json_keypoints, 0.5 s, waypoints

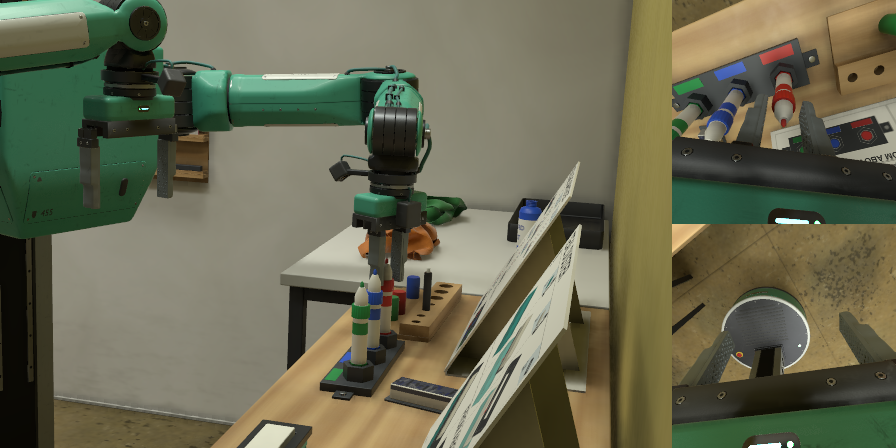R 458 -202 255, 0 0 -100, 0 -100 0, 110. L 626 142 120, -1 0 -100, 16 99 0, 34. Base. Camera 1360 -1026 453, -57 80 -19, 81 58 4
{"right": {"points": [458.8, -201.9, 375.1, 458.5, -136.8, 255.1, 458.5, -266.8, 255.1]}, "left": {"points": [627.2, 141.8, 239.5, 630.6, 168.1, 119.5, 622.3, 115.2, 119.6]}, "base": [0.0, 0.0, 0.000]}

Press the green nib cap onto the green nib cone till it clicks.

{"right": {"points": [458.8, -201.7, 375.2, 458.4, -136.7, 255.2, 458.4, -266.7, 255.2]}, "left": {"points": [623.8, 144.8, 288.5, 618.1, 170.9, 168.4, 629.0, 118.4, 168.5]}}
